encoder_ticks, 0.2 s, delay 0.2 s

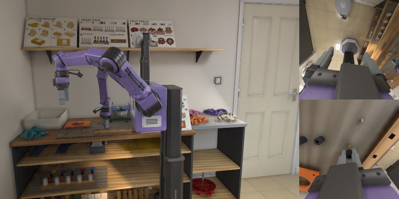R joints 136 3 -42 129 73 -34 58, 298 -458 891, 0 0 -100, -56 83 0, 19. L joints 145 19 51 84 -5 -104 77, 499 97 1207, 0 0 -100, 0 -100 0, 94. Torso joints 779. Base. Camera 273 1319 1417, -18 -97 -17, -98 18 0
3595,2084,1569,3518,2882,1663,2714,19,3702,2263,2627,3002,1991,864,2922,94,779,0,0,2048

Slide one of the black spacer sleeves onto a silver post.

3639,2109,1390,3498,2808,1537,2700,0,3701,2261,2627,3002,1991,865,2922,94,780,0,0,2048
